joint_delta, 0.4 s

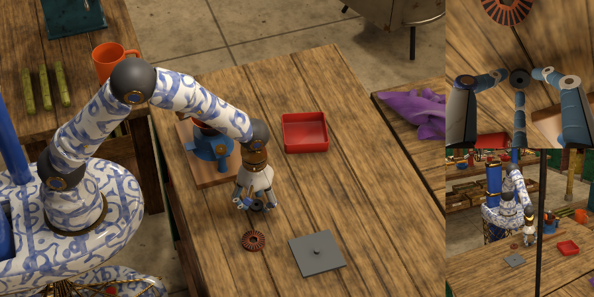R joints 21 32 11 107 -8 42 -126, 503 -93 825, 1 0 -100, -51 86 0, 43, tips 0 -29 146, 26 15 147, -25 15 147. Torso joints 464. Base. Camera 179 -1192 2295, 15 66 -74, 96 -27 -5

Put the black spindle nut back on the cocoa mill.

R498509498506495482502487t500506501i494496500m507496500 B500500500
